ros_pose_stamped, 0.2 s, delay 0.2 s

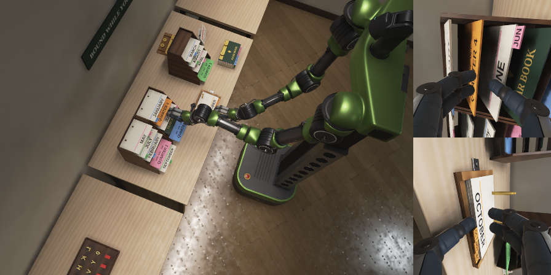R 514 0 43, 91 -4 -42, 42 -2 91, 18, tips 0 -18 145, 12 17 146, -12 17 146. L 733 178 198, 90 -3 -42, -42 1 -91, 18, tips 0 18 146, 12 -17 146, -12 -18 146. Base. Camera 434 808 1723, 5 -35 -94, -94 -32 7
right_pose: {position: {x: 0.5140, y: 0.0001, z: 0.0429}, orientation: {x: 0.610, y: 0.580, z: 0.373, w: 0.390}}
right_gripper: {position: 0.0182}
right_thumb: {thumb_x: 0.0000, thumb_y: -0.0183, thumb_z: 0.1449}
right_index: {index_x: 0.0115, index_y: 0.0168, index_z: 0.1462}
right_middle: {middle_x: -0.0115, middle_y: 0.0172, middle_z: 0.1463}
left_pose: {position: {x: 0.7326, y: 0.1784, z: 0.1979}, orientation: {x: -0.587, y: 0.606, z: -0.385, w: 0.373}}
left_gripper: {position: 0.0179}
left_thumb: {thumb_x: 0.0000, thumb_y: 0.0178, thumb_z: 0.1456}
left_index: {index_x: 0.0115, index_y: -0.0168, index_z: 0.1465}
left_middle: {middle_x: -0.0115, middle_y: -0.0175, middle_z: 0.1464}
base: {forward: 0.0000, left: 0.0000, turn_left: 0.000}

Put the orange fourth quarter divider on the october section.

right_pose: {position: {x: 0.5274, y: -0.0262, z: 0.0618}, orientation: {x: 0.610, y: 0.580, z: 0.373, w: 0.391}}
right_gripper: {position: 0.0183}
right_thumb: {thumb_x: 0.0000, thumb_y: -0.0179, thumb_z: 0.1450}
right_index: {index_x: 0.0115, index_y: 0.0173, index_z: 0.1462}
right_middle: {middle_x: -0.0115, middle_y: 0.0179, middle_z: 0.1463}
left_pose: {position: {x: 0.7506, y: 0.1777, z: 0.1970}, orientation: {x: -0.587, y: 0.606, z: -0.385, w: 0.373}}
left_gripper: {position: 0.0129}
left_thumb: {thumb_x: 0.0000, thumb_y: 0.0138, thumb_z: 0.1446}
left_index: {index_x: 0.0115, index_y: -0.0138, index_z: 0.1460}
left_middle: {middle_x: -0.0115, middle_y: -0.0140, middle_z: 0.1459}
base: {forward: -0.0001, left: -0.0001, turn_left: 0.000}
